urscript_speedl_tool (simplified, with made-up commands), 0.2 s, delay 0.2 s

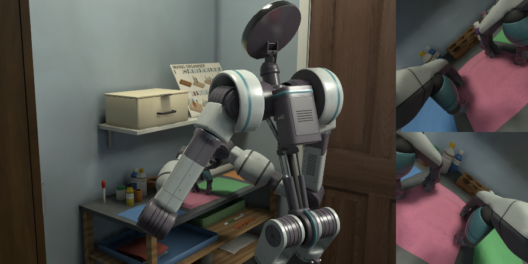R 18 697 2120, 0 100 1, -81 0 59, 50, tips 22 22 153, 30 97 155, 6 88 154. L -98 697 1994, 0 100 -1, 59 -1 -81, 51, tips 21 -23 154, 30 -91 155, 6 -97 154. Base. Camera 718, 0 19 98, 100 0 0

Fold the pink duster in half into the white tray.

right: speedl(in_tool([0.000, 0.000, 0.000, 0.00, 0.00, 0.00]), a=5)
right: rq_move(188)
right: set_thumb([0.000, 0.010, 0.001])
right: set_index([0.000, 0.000, 0.000])
right: set_middle([0.000, -0.012, 0.005])
left: speedl(in_tool([0.001, 0.000, 0.004, 0.00, 0.00, 0.00]), a=5)
left: rq_move(193)
left: set_thumb([0.000, -0.011, -0.004])
left: set_index([0.000, 0.007, 0.001])
left: set_middle([0.000, 0.000, 0.000])
set_base([0.000, 0.000, 0.00])
